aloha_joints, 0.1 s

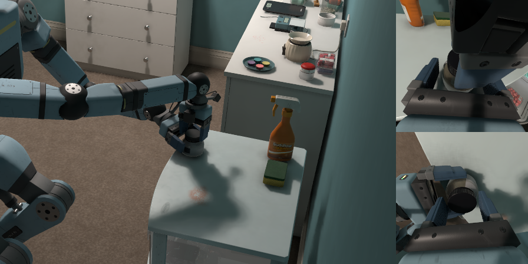R joints 82 -23 -81 23 -105 88 152, 717 173 869, 0 0 -100, 96 -28 0, 64. L joints 25 24 -30 99 -156 32 9, 709 176 831, 86 -44 -25, -45 -89 0, 88. Torso joints 196. Camera 1047 -1387 1856, -17 83 -53, 97 25 8
[0.431, 0.425, -0.516, 1.726, -2.714, 0.564, 0.163, 0.94, 1.428, -0.408, -1.410, 0.401, -1.826, 1.533, 2.659, 0.68, 0.196]

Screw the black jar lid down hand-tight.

[0.423, 0.411, -0.504, 1.728, -2.738, 0.571, 0.171, 1.00, 1.429, -0.410, -1.410, 0.397, -1.826, 1.534, 2.665, 0.74, 0.196]
